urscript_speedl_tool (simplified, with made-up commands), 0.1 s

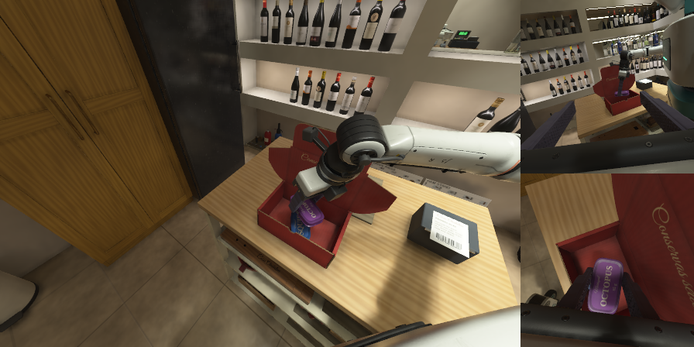R 121 388 308, -13 95 28, 91 0 41, 57. L -341 198 44, 81 7 59, 59 5 -81, 128. Base. Head -14 42. Camera 503, 0 67 74, 100 0 0

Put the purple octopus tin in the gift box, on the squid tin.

right: speedl(in_tool([-0.031, 0.003, 0.115, 0.00, 0.00, 0.00]), a=5)
right: rq_move(167)
left: speedl(in_tool([0.000, 0.000, 0.000, 0.00, 0.00, 0.00]), a=5)
left: rq_move(0)
set_base([0.000, 0.000, 0.00])
set_head([0.00, 0.00])
